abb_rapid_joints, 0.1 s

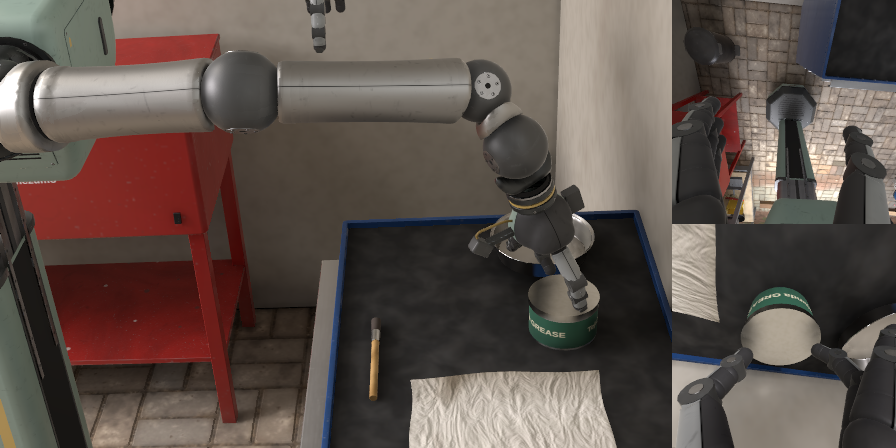R joints 101 16 -128 32 -58 36 7, 798 -287 80, 28 13 -95, -37 93 2, 63, tips 0 -44 145, 23 99 132, 0 37 146, -23 99 132. L joints 147 21 -120 104 -73 49 -104, 473 109 297, 0 0 -100, 0 -100 0, 126, tips 0 76 145, 23 -74 147, 0 -74 147, -23 -74 147. Torso joints 786. Camera 638 -1482 953, -9 84 -54, 100 6 -8
T_ROB_R: MoveAbsJ [101.0,16.1,-128.0,32.4,-57.5,35.8,7.3], vmax, fine, tool0;
T_ROB_R: g_MoveTo 63.5;
T_ROB_R: Set_thumb [0.0,-43.8,145.1];
T_ROB_R: Set_index [23.0,99.5,132.0];
T_ROB_R: Set_middle [0.0,37.4,146.2];
T_ROB_R: Set_ring [-23.0,99.5,132.0];
T_ROB_L: MoveAbsJ [147.1,21.0,-119.7,103.8,-72.8,49.3,-103.8], vmax, fine, tool0;
T_ROB_L: g_MoveTo 126.1;
T_ROB_L: Set_thumb [0.0,75.8,144.9];
T_ROB_L: Set_index [23.0,-74.1,146.5];
T_ROB_L: Set_middle [0.0,-74.1,146.5];
T_ROB_L: Set_ring [-23.0,-74.1,146.5];
Set_torso [785.9];

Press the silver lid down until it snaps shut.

T_ROB_R: MoveAbsJ [100.6,16.2,-127.8,32.4,-57.2,35.5,7.4], vmax, fine, tool0;
T_ROB_R: g_MoveTo 65.4;
T_ROB_R: Set_thumb [0.0,-41.8,145.1];
T_ROB_R: Set_index [23.0,102.6,128.9];
T_ROB_R: Set_middle [0.0,41.1,146.3];
T_ROB_R: Set_ring [-23.0,102.6,128.8];
